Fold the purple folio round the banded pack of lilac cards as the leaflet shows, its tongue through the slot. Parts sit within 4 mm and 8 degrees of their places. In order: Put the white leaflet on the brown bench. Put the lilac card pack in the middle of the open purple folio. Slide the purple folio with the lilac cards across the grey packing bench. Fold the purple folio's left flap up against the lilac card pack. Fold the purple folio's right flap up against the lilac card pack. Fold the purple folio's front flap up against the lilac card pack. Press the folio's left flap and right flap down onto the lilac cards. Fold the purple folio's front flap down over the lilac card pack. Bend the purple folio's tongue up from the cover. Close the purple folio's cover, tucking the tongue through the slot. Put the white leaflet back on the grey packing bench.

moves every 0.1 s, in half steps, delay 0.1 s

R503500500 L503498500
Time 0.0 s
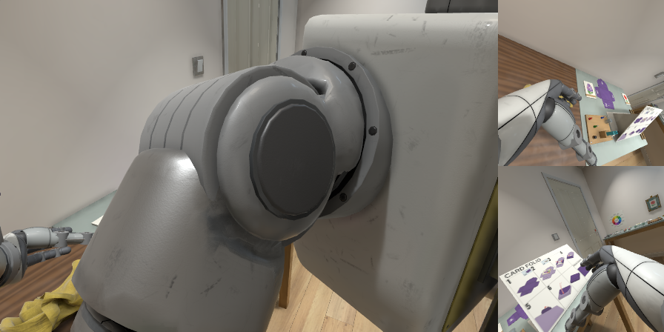C525 R550606459415540533523473594104t509490633i525612635m507613635r489613631e637609349 L427592372559535573580461454104t509510633i525388635m506387635r489387631e457593251

B501498501
B502494503
B505487506
B507480509
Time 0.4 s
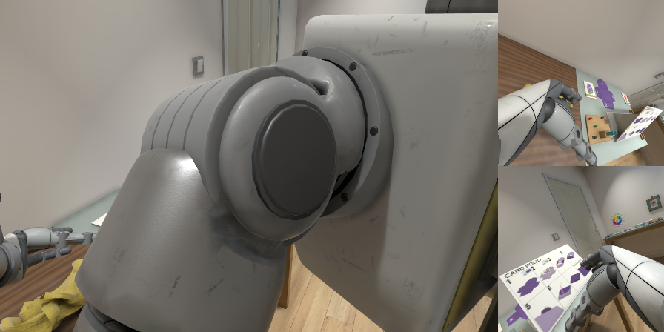C525 R550606460414541532522473594104t509490633i525612635m507613635r489613631e637609350 L427592372559534573580461454104t509510633i525388635m506387635r489387631e458593251

B510473512
B512467515
B515461518
B517455520
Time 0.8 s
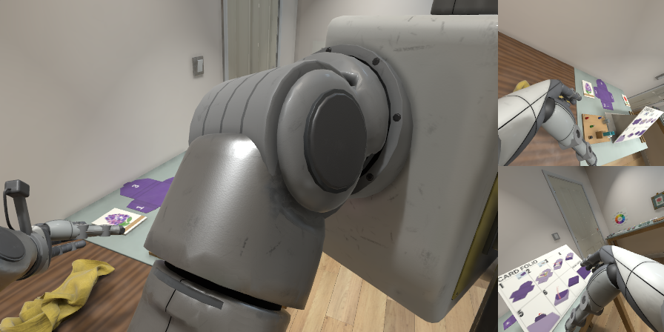C525 R552606470413541529519473594104t509490633i525612635m507613635r489613631e643608362 L433591378556535575582462457104t509510633i525388635m506387635r489387631e467593257

B519450523
B521446525
B523442527
B524438528
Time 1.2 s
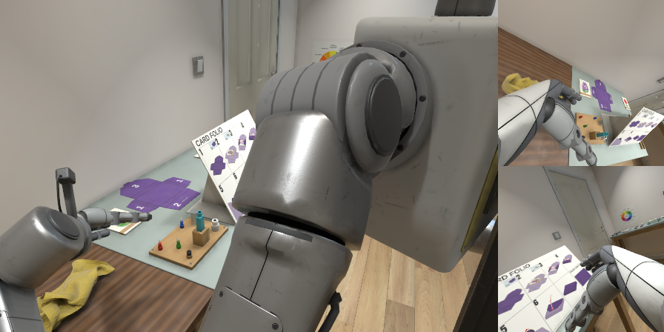C525 R555606488412540523513473596104t509490633i525612635m507613635r489613631e652608385 L441591388551534579584462462104t509510633i525388635m506387635r489387631e483593269

B525434530
B527432531
B528430533
B528429533
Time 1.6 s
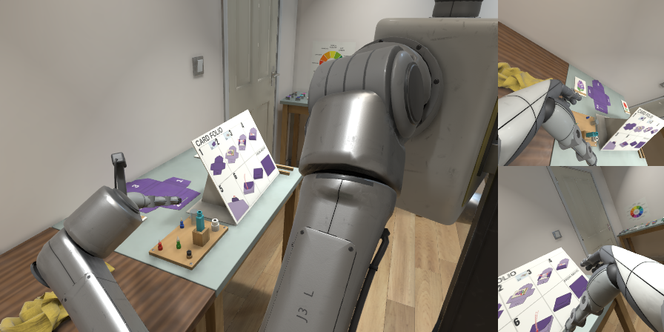C525 R556606512410540515504473596104t509490633i525612635m507613635r489613631e661609417 L452591402544534583587462470104t509510633i525388635m506387635r489387631e503593287

B528428533
B528428533
B528429533
B528430533
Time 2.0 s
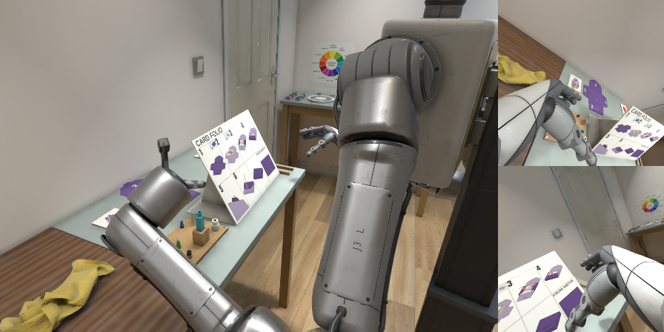C525 R555607538409541507495473596104t509490633i525612635m507613635r489613631e669609453 L462592419536535587590461478104t509510633i525388635m506387635r489387631e523593309

B527432532
B526434530
B524437528
B523441527
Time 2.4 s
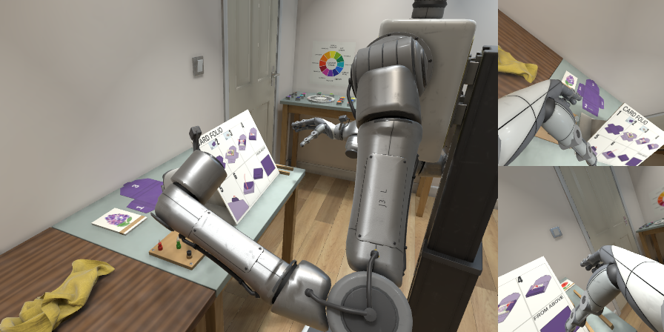C525 R552607562409541499487474596104t509490633i525612635m507613635r489613631e673609488 L470592435528535590591461486104t509510633i525388635m506387635r489387631e541593332

B521445526
B519451523
B517456520
B515461518
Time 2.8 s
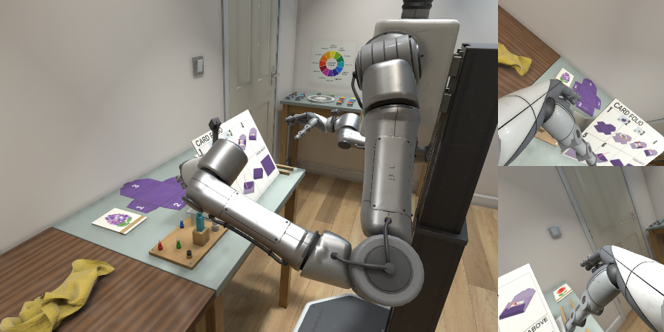C525 R548607581409540492480474594104t509490633i525612635m507613635r489613631e674609517 L475591449521535591592462493104t509510633i525388635m506387635r489387631e554593351

B512466515
B510473512
B508480509
B505486507
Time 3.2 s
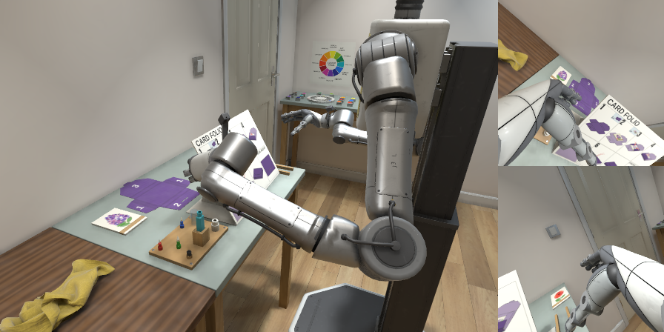C525 R546607592409540488476474593104t509490633i525612635m507613635r489613631e674608534 L478591457518535592592462497104t509510633i525388635m506387635r489387631e561593363

hold
hold
hold
hold
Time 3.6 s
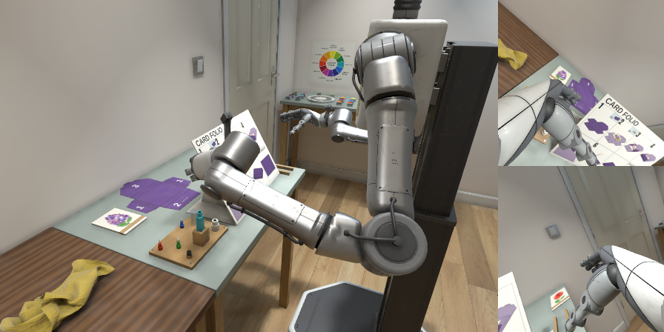C525 R545607594409540488475473593104t509490633i525612635m507613635r489613631e673608539 L478591458517535592592462497104t509510633i525388635m506387635r489387631e563593366

hold
hold
hold
hold
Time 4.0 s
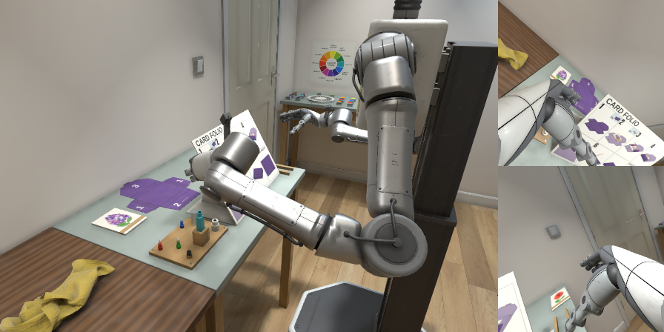C525 R545607593409541488475473593104t509490633i525612635m507613635r489613631e673609538 L478592458517535592592461497104t509510633i525388635m506387635r489387631e563593366

R502498499
hold
hold
E499504
E496521
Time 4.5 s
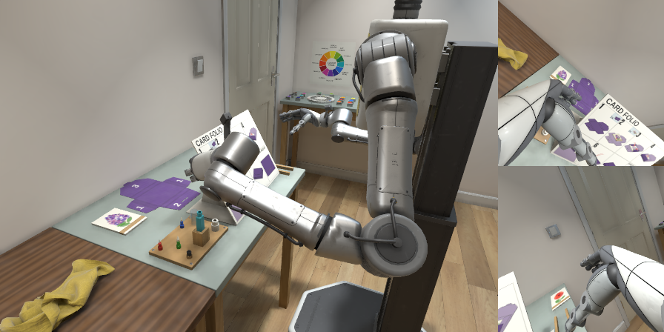C525 R545606593409541488475473593104t509490633i525612635m507613635r489613631e673609538 L478592458517535592592461497104t509510633i525388635m506387635r489387631e563593366

E491545
E488562
E489558
hold
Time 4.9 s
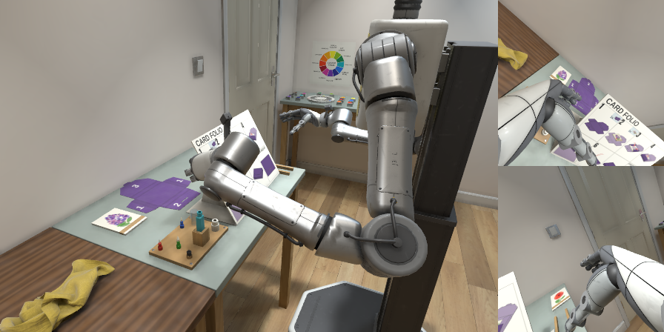C525 R545606593409541488475473593104t509490633i525612635m507613635r489613631e673609538 L478592458517535592592461497104t509510633i525388635m506387635r489387631e563593366

hold
hold
hold
hold
hold
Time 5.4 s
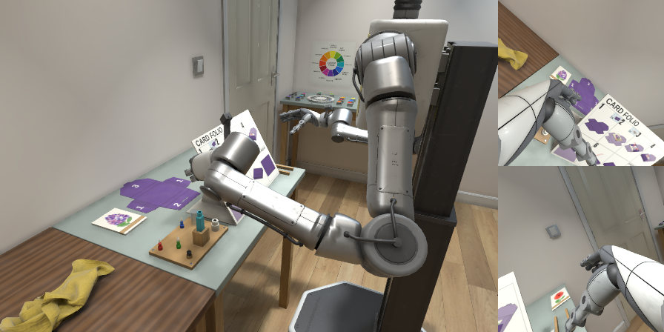C525 R545606593409541488475473593104t509490633i525612635m507613635r489613631e673609538 L478592458517535592592461497104t509510633i525388635m506387635r489387631e563593366

hold
L503488501514498491500t500497501i500503501m500503500r500503500
L501474502527498482500t501494501i500507501m500507500r500507500
L502460504534498479500t501491500i500510500m500510500r500510500
L501450506534498479500t502490500i500510500m500511500r500510500
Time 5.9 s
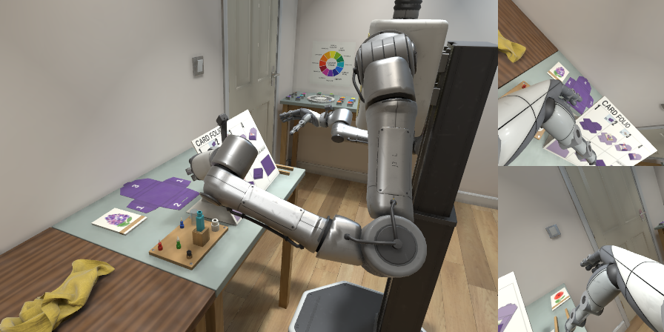C525 R545606593409541488475473593104t509490633i525612635m507613635r489613631e673609538 L478588458518522596589455493097t509505634i525393636m506392635r489392631e564594368

L501444506533496477500t502491499i500509499m500511500r500510500
L501444506533496477500t502491500i500509500m500511500r500511500
L500444509533498477500t502490500i500510500m500511500r500511500
L497446512534498479500t502489500i500511500m500511500r500511500
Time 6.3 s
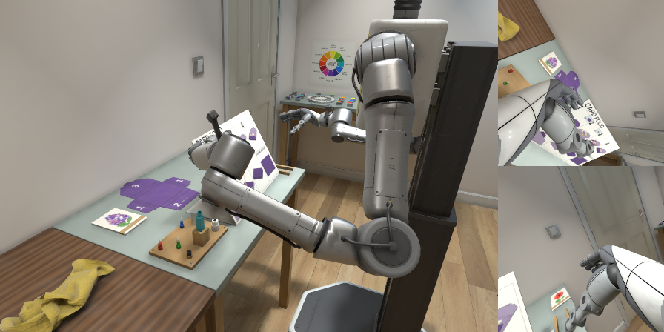C525 R545606593409541488475473593104t509490633i525612635m507613635r489613631e673609538 L478576459517496598581444483072t511494634i525405635m506406635r489405631e563597371

L493446517534496479500t502489500i500510500m500505500r500505500
L490448520536496478500t501496500i500504500m500505500r500505500
L486450522536498478500t500497500i500503500m500503500r500504500
L485452525534498479500i500502500m500501500
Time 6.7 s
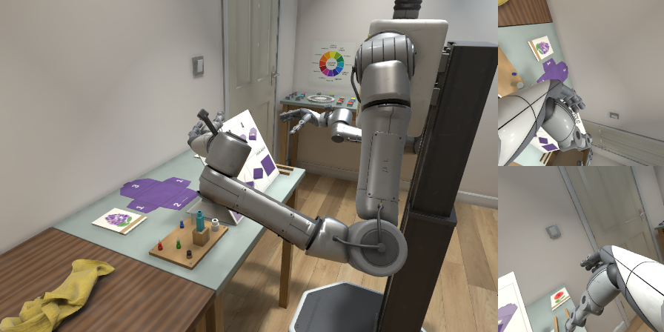C525 R545606593409541488475473593104t509490633i525612635m507613635r489613631e673609538 L475564462513470594572438470052t513483634i525415636m506415635r489414631e561601377

L482452527533496477500t501488499i500508499m500503499
L483452528533496477500t500499500i500501500m500501500
L481452529534496479500t500494500i500503500m500503500
L483454528534496479500t499505501i500496501m500500501
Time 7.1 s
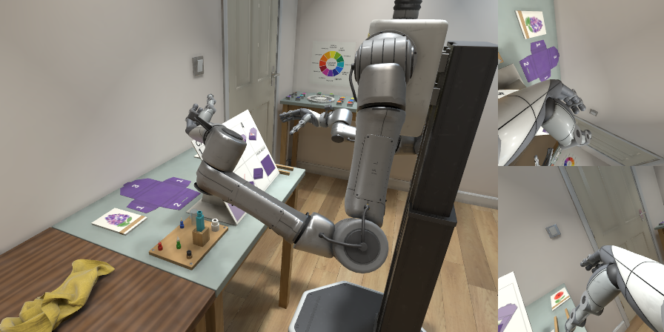C525 R545606593409541488475473593104t509490633i525612635m507613635r489613631e673609538 L471554467504447585563435456043t514478634i525420635m506417635r489416631e556605384

L483452528533496477500i500498500
L484452530533498477500m500499500
L484452530534498479500e480520554
L483452528534496479500e481518556
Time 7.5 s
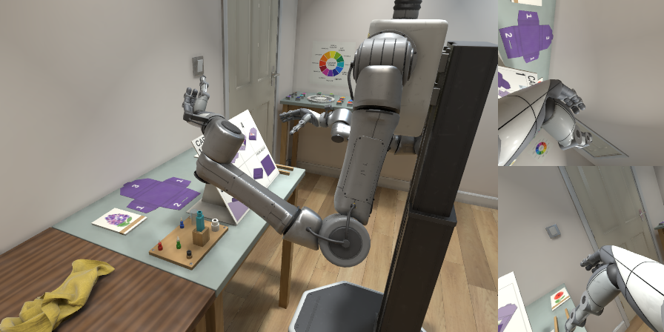C525 R545607593409541488475473593104t509490633i525612635m507613635r489613631e673609538 L466543473493428569554439442048t513481634i525417635m506417636r489416631e552609393

L483452528533496477500
L486456527532496478500
L493474517520498486500
hold
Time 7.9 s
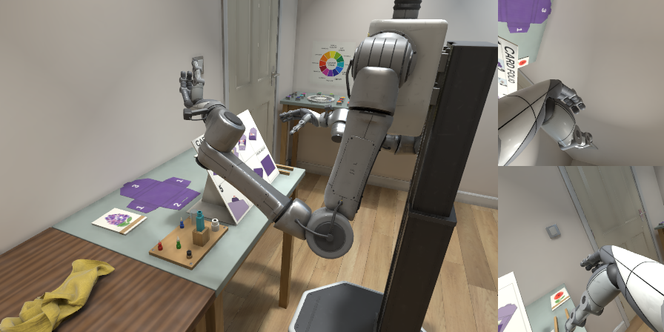C525 R545607594409541488475473593104t509490633i525612635m507613635r489613631e673608538 L462534478479417551546446430048t513482634i525417635m506417635r489416631e548612404

hold
hold
hold
hold
L504496500
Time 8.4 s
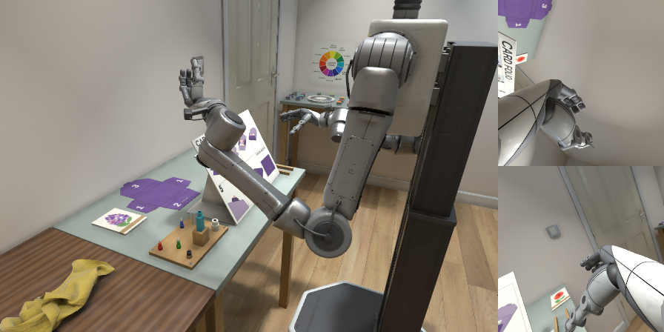C525 R545607593409541488475473593104t509490633i525612635m507613635r489613631e673608538 L461534478479416550546446430048t513482634i525417635m506417635r489416631e547612405

hold
hold
hold
L503498501502500499500
L502492504507502497500
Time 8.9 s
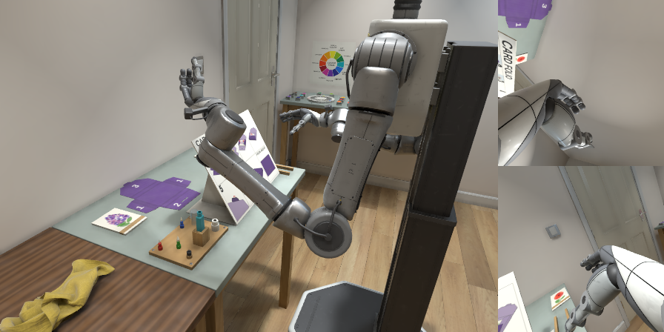C525 R545607593409541488475473593104t509490633i525612635m507613635r489613631e673608538 L462534478479416550546446430048t513482634i525417635m506417635r489416631e547612404

L499480507516504492500e490502512
L497468512526508485500e481498511
L495458518535514476500e472496516
L491450522546520467500e466496526
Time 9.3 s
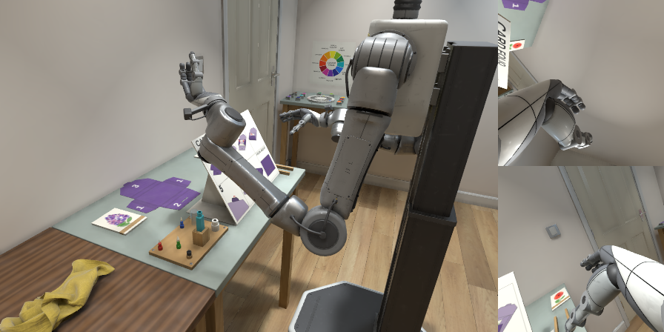C525 R545607593409541488475473593104t509490633i525612635m507613635r489613631e673609538 L461529479474412540539453421048t513482634i525417635m506417635r489416631e545612406

L486448527555524458500e459494531
L482452536561530448500e455492535
L478460546566536439500e449488538
L475474559568540429500e445484542
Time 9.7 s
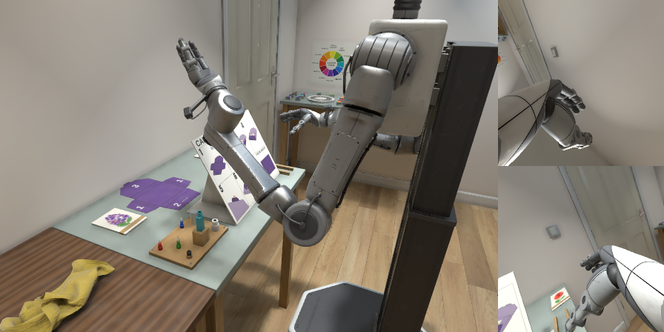C525 R545607593409541488475473593104t509490633i525612635m507613635r489613631e673609538 L456519484450414512511481402048t513482634i525417635m506417635r489416631e537611412

L477492576565546419500e442480546
L482508595564550411500e439476548
L492532617559554402500e436472547
L507554634553552394500e435466549
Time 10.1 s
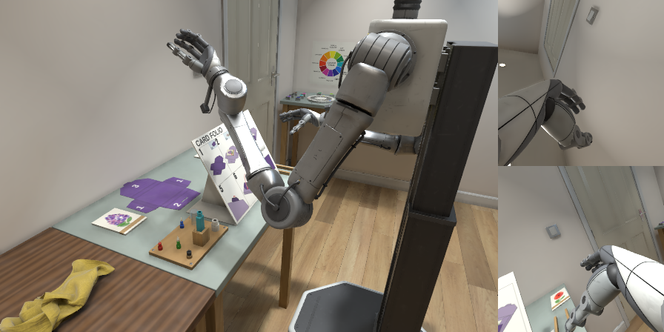C525 R545607594409541488475473593104t509490633i525612635m507613635r489613631e673608538 L449520501411454503481530407048t513482634i525417635m506417635r489416631e526608422

L527572643544548390500e431460547
L548586644534544386500e427450547
L553582628526538383500e415436537
L552568602519528384500e405416528
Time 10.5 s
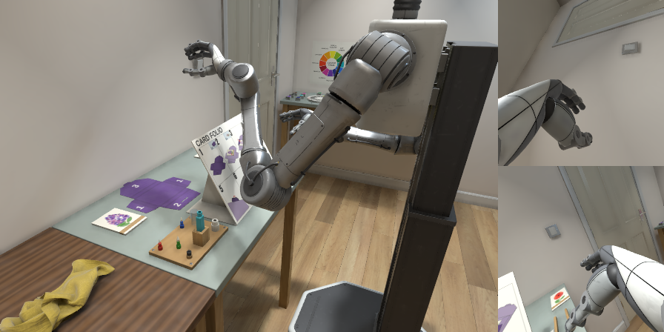C525 R545607594409541488475474593104t509490633i525612635m507613635r489613631e673609538 L453536527405515526490566425048t513482634i525417635m506417635r489416631e513600432

L551556573511516386500e400400519
L551552546501504393500e408394516
L553550523490490402500e420394514
L552546502483478415500e431396514
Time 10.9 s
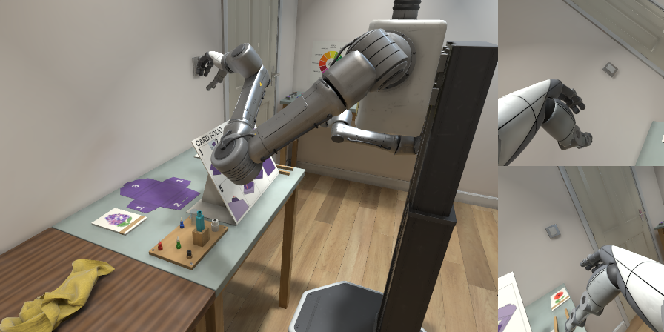C525 R545607594409541488475474593104t509490633i525612635m507613635r489613631e673609538 L465552545446574540535563431048t513482634i525417635m506417635r489416631e495583438

L547540482478470428500e441400511
L537532466474466442500e451406508
L531522458471464454500e460412508
L522514454473464467500e469422509
